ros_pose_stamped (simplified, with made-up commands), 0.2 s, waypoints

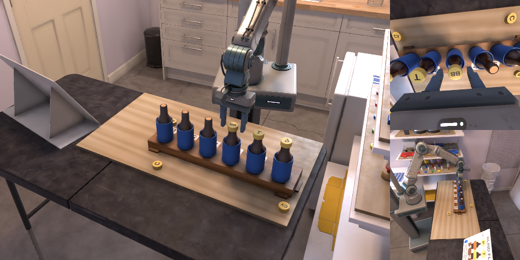R 582 11 187, 0 -1 -100, -29 -96 1, 55. Base. Camera 1541 107 851, -79 -18 -58, -22 98 -1
pose: {position: {x: 0.5823, y: 0.0112, z: 0.1871}, orientation: {x: 0.989, y: -0.146, z: 0.000, w: 0.006}}
gripper: {position: 0.0551}
base: {forward: 0.0000, left: 0.0000, turn_left: 0.000}

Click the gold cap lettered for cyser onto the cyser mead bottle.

pose: {position: {x: 0.5872, y: 0.0179, z: 0.2116}, orientation: {x: 0.989, y: -0.146, z: 0.000, w: 0.006}}
